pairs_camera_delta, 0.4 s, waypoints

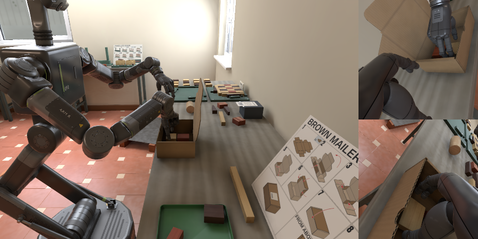R -46 66 1086, 16 91 38, 4 -39 92, 69, tips 15 5 124, 24 89 125, 7 88 125, -10 41 64, -21 39 59. L -75 -118 1233, 15 96 23, -59 -10 80, 96, tips 15 12 123, 24 -105 125, 6 -106 125, -10 -40 66, -22 -39 60. Base. Camera 1304, -2 -92 -39

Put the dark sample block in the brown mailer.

R: position x=-2 y=-66 z=-37 rotation rx=+0.0 ry=+1.4 rz=+0.6 grip=+1 thumb thumb_x=+0 thumb_y=-1 thumb_z=+0 index index_x=+0 index_y=+0 index_z=+0 middle middle_x=+0 middle_y=+0 middle_z=+0 ring ring_x=+0 ring_y=+0 ring_z=+2 little little_x=+0 little_y=+0 little_z=+0 | L: rotation rx=+0.1 ry=+0.0 rz=+0.0 thumb thumb_x=+0 thumb_y=-1 thumb_z=+0 index index_x=+0 index_y=-2 index_z=+0 middle middle_x=+0 middle_y=+0 middle_z=+0 ring ring_x=+0 ring_y=+0 ring_z=+1 little little_x=+0 little_y=+0 little_z=+0 | base forward=+0 left=+0 turn_left=+0.0
